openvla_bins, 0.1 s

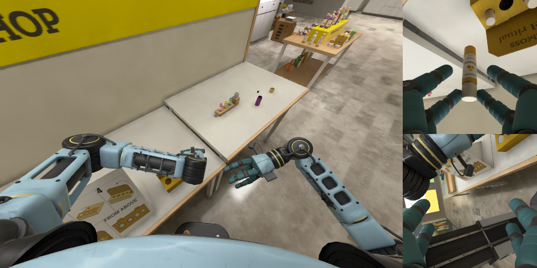R 109 151 459, -87 47 15, 39 46 80, 99, tips 19 -58 131, 19 58 131, -19 58 131, -19 -58 131. L -39 94 613, -8 -5 100, -99 7 -8, 42, tips 18 29 131, 19 -29 131, -19 -17 130, -19 16 130. Base. Camera 1542, 0 -61 -79

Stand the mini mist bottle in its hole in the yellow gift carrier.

128 128 128 128 128 128 228 128 128 128 128 128 128 128 128 128 128 128 128 120 139 127 130 122 121 97 128 128 128 128 128 128 128 128 128 128 128 128 128 128 128
